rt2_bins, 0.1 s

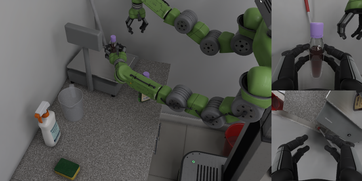R 649 -408 199, 0 0 -100, 91 41 0, 46, tips 18 -31 146, 18 31 146, -18 30 146, -18 -30 146. L 739 -233 180, 45 -89 -12, -89 -45 -1, 31, tips 19 22 145, 18 -25 146, -18 -24 146, -18 23 145. Camera 368 967 1178, 13 -67 -73, -98 -22 2

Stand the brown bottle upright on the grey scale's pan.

0 128 128 128 128 128 128 163 128 128 128 128 128 128 128 128 128 128 128 128 128 128 128 128 128 128 222 128 134 132 128 121 135 128 121 136 128 135 134
